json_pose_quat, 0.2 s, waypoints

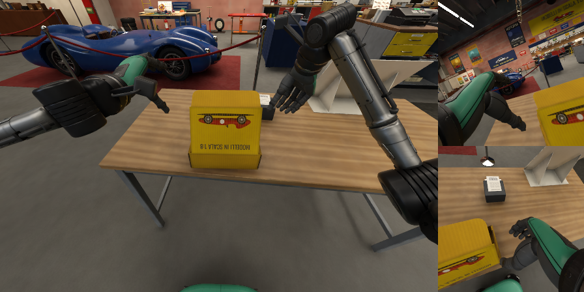R 590 -159 1019, -3 43 -90, 70 -64 -33, 62, tips 15 8 124, 21 85 125, 4 85 125, -13 86 122, -28 88 110. L 550 159 1094, 68 -26 -69, -73 -13 -67, 96, tips 15 12 123, 21 -105 124, 4 -106 125, -13 -105 122, -28 -104 102. Base. Head 2 35. Camera 156 2 1270, 71 2 -70, 3 -100 0
{"right": {"position": [0.590, -0.159, 1.019], "rotation": [0.209, -0.903, -0.370, -0.067], "gripper": 0.062, "thumb": [0.015, 0.008, 0.124], "index": [0.021, 0.085, 0.125], "middle": [0.004, 0.085, 0.125], "ring": [-0.013, 0.086, 0.122], "little": [-0.028, 0.088, 0.110]}, "left": {"position": [0.550, 0.159, 1.094], "rotation": [0.156, -0.658, 0.642, -0.361], "gripper": 0.096, "thumb": [0.015, 0.012, 0.123], "index": [0.021, -0.105, 0.124], "middle": [0.004, -0.106, 0.125], "ring": [-0.013, -0.105, 0.122], "little": [-0.028, -0.104, 0.102]}, "base": [0.000, 0.000, 0.000], "head": [0.030, 0.619]}

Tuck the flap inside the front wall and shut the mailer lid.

{"right": {"position": [0.590, -0.158, 1.019], "little": [-0.027, 0.088, 0.110]}, "left": {"rotation": [0.155, -0.658, 0.642, -0.361], "index": [0.021, -0.104, 0.125], "ring": [-0.013, -0.106, 0.122], "little": [-0.028, -0.104, 0.103]}, "base": [0.006, -0.001, -0.029], "head": [0.033, 0.620]}
